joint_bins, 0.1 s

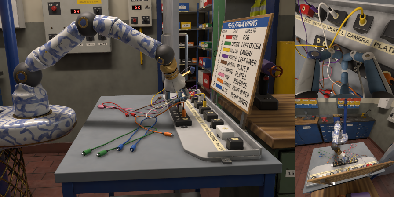R joints 8 48 -9 70 48 58 64, 701 -10 923, 32 48 -82, -12 -84 -54, 7, tips 0 -15 133, 3 2 133, -13 8 133. Torso joints 493. Base. Camera 520 -1176 1203, 3 97 -22, 100 -4 -3

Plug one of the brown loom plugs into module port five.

128 128 128 129 128 127 127 0 128 129 127 126 126 126 130 128 128 128 128 128 128
